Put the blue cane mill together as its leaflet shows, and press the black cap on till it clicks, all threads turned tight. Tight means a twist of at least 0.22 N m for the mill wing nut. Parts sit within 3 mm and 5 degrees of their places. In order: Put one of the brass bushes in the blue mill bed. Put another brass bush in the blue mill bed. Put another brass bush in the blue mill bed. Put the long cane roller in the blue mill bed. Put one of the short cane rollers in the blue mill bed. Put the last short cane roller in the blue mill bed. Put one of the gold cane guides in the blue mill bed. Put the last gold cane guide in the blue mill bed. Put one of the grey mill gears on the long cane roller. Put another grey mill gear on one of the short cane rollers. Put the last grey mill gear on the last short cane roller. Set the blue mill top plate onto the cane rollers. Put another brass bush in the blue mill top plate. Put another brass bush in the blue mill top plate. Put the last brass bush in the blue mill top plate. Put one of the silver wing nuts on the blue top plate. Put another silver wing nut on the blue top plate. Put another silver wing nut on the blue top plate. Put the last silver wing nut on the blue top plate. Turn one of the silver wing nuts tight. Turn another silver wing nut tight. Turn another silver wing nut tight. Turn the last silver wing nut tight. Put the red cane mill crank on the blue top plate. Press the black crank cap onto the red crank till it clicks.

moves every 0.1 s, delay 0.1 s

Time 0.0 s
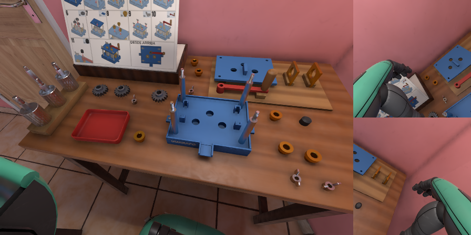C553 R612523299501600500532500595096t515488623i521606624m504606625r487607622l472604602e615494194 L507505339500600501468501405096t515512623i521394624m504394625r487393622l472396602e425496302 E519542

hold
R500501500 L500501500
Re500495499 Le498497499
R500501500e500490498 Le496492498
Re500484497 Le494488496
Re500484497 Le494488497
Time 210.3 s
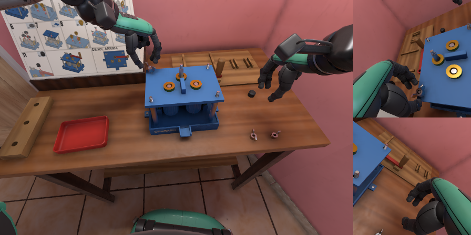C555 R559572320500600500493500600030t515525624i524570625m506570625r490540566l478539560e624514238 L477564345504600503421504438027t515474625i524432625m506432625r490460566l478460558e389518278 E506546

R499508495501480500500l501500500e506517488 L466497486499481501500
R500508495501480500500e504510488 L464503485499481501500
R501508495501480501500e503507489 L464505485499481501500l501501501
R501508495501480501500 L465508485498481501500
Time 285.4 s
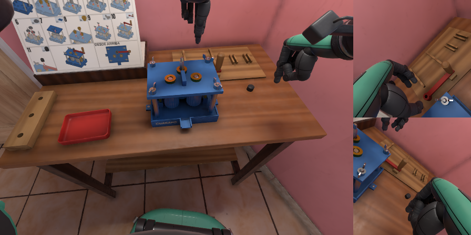C555 R564564322499600504494496600000t521544580i518548625m506543575r490540566l478539559e626519233 L517558368500600500487500401035t515478624i524427626m506428625r490460566l478461560e439510302 E506546

R516507499497508499500 L526541527498486500500t500494499i499504499m500503499r500500498l500499498
L519547520499489500500t499500500i500501500m501500500r500501500l500499500e549537495
L510551511m500499500e528541497
R499499499500500500500 L502551504500497500500r500500501l500501501e511540498
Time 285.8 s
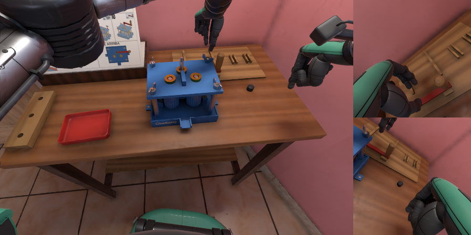C555 R572567321500600500507500600000t521544580i518548625m506543575r490540566l478539559e626521231 L529573379500600495507495400027t515473624i523431625m506431625r490460565l479460559e464522302 E506546

L499543501
L499532500t500501500
R500500500 L500518500
hold
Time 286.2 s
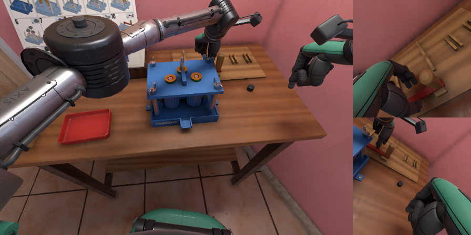C555 R572567321500600500507500600000t521544580i518548625m506543575r490540566l478539559e627521231 L530591380500600494510494401032t515477624i524430626m506430625r490460566l479461560e468534301 E506546

hold
hold
hold
L500506501500501499500
L501513502500502500500
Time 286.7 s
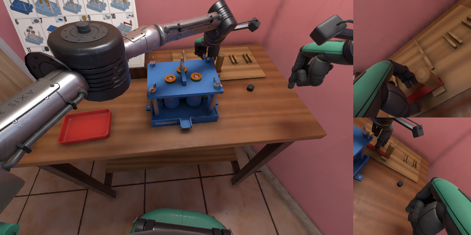C555 R572567321500600500507500600000t521544580i518548625m506543575r490540566l478539559e626521231 L530593380500600495510495401032t515477624i524430626m506430625r490460566l478461560e468535301 E506546

L500515501
L501511500
L500509500
L500509500
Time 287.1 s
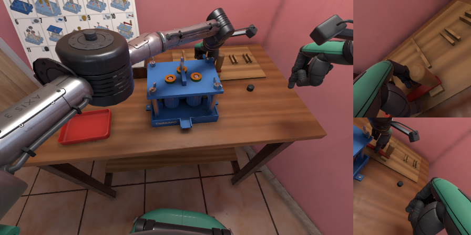C555 R572567321500600500507500600000t521544580i518548625m506543575r490540566l478539559e626521231 L530597380500600494508495400032t515477624i524430626m506430625r490460566l478461560e469537300 E506546

L500506500
hold
hold
Lt500497500i500503500m500502500
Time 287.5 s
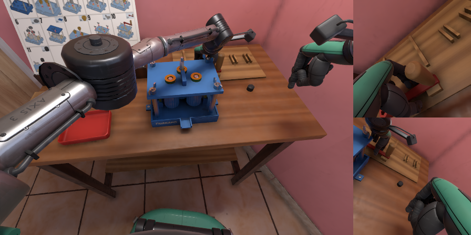C555 R572567321500600500507500600000t521544580i518548625m506543575r490540566l478539559e626521231 L530600380500600494508494400032t515477624i524430626m506430625r490460566l478461560e470539299 E506546

Lt500495500i500506500m500504500
Lm500504500
Lt500496500i500506500m500504500
Lt500496500i500506500m500504500
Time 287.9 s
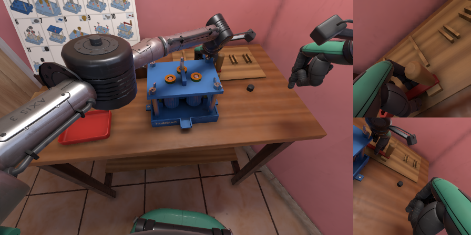C555 R572567321500600500507500600000t521544580i518548625m506543575r490540566l478539559e626521231 L530600380500600495508495400023t515472624i524436626m506433625r490460566l478461560e470539299 E506546

Lt500496500i500506500m500504500
Lt500496500i500500499m500505500
Lt500501500m500505500
Lm500505500
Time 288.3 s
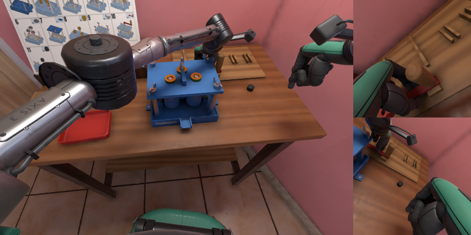C555 R572567321500600500507500600000t521544580i518548625m506543575r490540566l478539559e626521231 L530600380500600495508495400016t515470625i524438625m506438625r490460566l478461560e470539299 E506546

Lt501494499i499504500m500501499
Lt501485496i499508499m500503498r500499498l501499498
Lt502478493i498511497m500506496r500500497
Lt502479493m499508496r500500497l501500497
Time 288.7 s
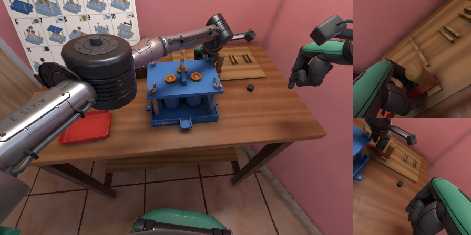C555 R572567321500600500507500600000t521544580i518548625m506543575r490540566l478539559e626521231 L530600380500600495508495400014t515468624i524440626m506439625r490460565l479461558e470539299 E506546

Li498511496m499509496r500500497l500500497
Lr500500497
Lr500500497l500500498
Lr500500497l501499498
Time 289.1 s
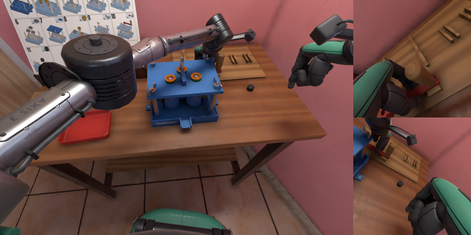C555 R572567321500600500507500600000t521544580i518548625m506543575r490540566l478539559e626521231 L530600380500600495508495400013t515468624i523440625m506440625r490460561l479461555e470539299 E506546

L500498500
L500491500r500499497l500499498
L500481500
L499470499
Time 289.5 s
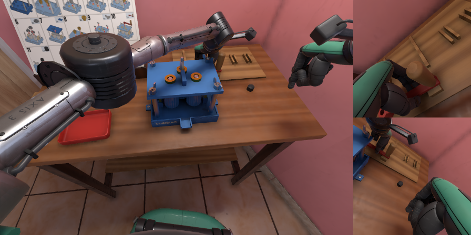C555 R572567321500600500507500600000t521544580i518548625m506543575r490540566l478539559e626521231 L530598380500600495508495400013t515468624i523440625m506440625r491459558l479459553e470538299 E506546

L499464497r499499499l500499499
L499461493
L499462489e484479505
L498464485r500498499e480479504
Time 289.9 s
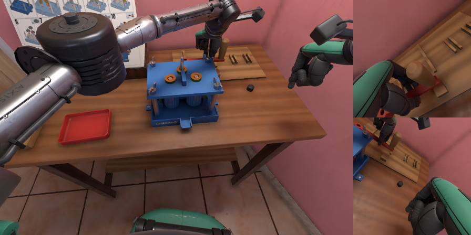C555 R572567321500600500507500600000t521544580i518548625m506543575r490540566l478539559e626521231 L530584379500600495508495400013t515468624i523440625m506440625r490458557l478458552e466532301 E506546

L497465482e480480503
L497466479
L497466477
L497468476
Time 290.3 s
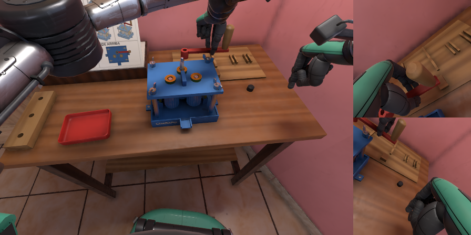C555 R572567321500600500507500600000t521544580i518548625m506543575r490540566l478539559e626521231 L529570371500600495508495400013t515468624i523440625m506440625r490457556l478458551e458524303 E506546

L496469475
L496471473499499500500
L496473471
L496476469e486484498
